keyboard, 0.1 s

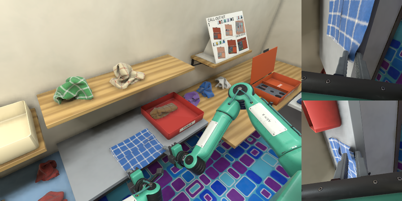R 75 748 538, -51 50 70, 29 87 -40, 16. L -103 750 408, -51 51 69, 31 86 -41, 16. Base. Camera 1605, 0 61 79, 100 1 0

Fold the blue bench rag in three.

R> f1 s1 L> f1 s1
